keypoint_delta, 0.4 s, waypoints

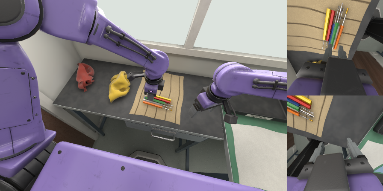R 240 457 209, 0 100 0, 95 0 30, 75. L 37 483 300, 0 100 0, -25 0 -97, 23. Base. Head 12 58. Camera 1358, 0 85 53, 100 0 0

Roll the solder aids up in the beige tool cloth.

R466510505522500477474500523 L480505485499500495501500505
